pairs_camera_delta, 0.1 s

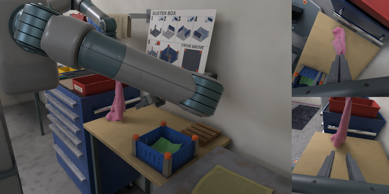R -25 44 1087, -56 32 77, 74 -23 63, 35. L -160 -128 1175, 13 94 33, 18 -35 92, 2. Base. Camera 1428, 1 -93 -36

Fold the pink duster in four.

R: position x=-4 y=+9 z=+12 rotation rx=+0.0 ry=+0.1 rz=-0.1 | L: position x=+24 y=+10 z=+7 rotation rx=+0.0 ry=+0.1 rz=-0.2 grip=+2 | base forward=+0 left=+0 turn_left=+0.0
